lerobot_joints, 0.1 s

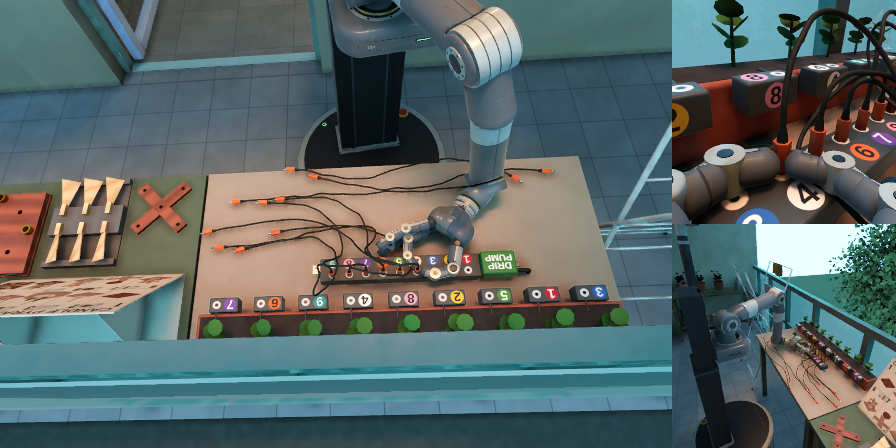R joints -15 74 10 101 102 -111 118, 660 -8 44, 67 -73 -10, -74 -67 0, 3, tips 0 -15 159, 30 95 176, 0 11 161, -30 94 176. Torso joints 742. Base. Camera 961 -172 1009, -42 0 -91, 13 99 -7
{"j1.pos": -15.5, "j2.pos": 74.3, "j3.pos": 10.4, "j4.pos": 101.1, "j5.pos": 102.0, "j6.pos": -111.4, "j7.pos": 117.6, "grip.pos": 2, "thumb_x.pos": 0.0, "thumb_y.pos": -15.4, "thumb_z.pos": 158.6, "index_x.pos": 30.3, "index_y.pos": 94.9, "index_z.pos": 176.2, "middle_x.pos": 0.0, "middle_y.pos": 10.7, "middle_z.pos": 161.4, "ring_x.pos": -30.3, "ring_y.pos": 93.8, "ring_z.pos": 176.3, "t1.pos": 741.6, "forward.pos": 0.0, "left.pos": 0.0, "turn_left.pos": 0.0}

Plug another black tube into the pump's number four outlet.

{"j1.pos": -15.9, "j2.pos": 75.8, "j3.pos": 10.3, "j4.pos": 100.0, "j5.pos": 102.0, "j6.pos": -111.0, "j7.pos": 117.7, "grip.pos": 0, "thumb_x.pos": 0.0, "thumb_y.pos": 2.6, "thumb_z.pos": 147.1, "index_x.pos": 30.3, "index_y.pos": 94.8, "index_z.pos": 176.3, "middle_x.pos": 0.0, "middle_y.pos": -17.8, "middle_z.pos": 140.9, "ring_x.pos": -30.3, "ring_y.pos": 94.9, "ring_z.pos": 175.7, "t1.pos": 741.1, "forward.pos": -0.1, "left.pos": 0.0, "turn_left.pos": 0.0}
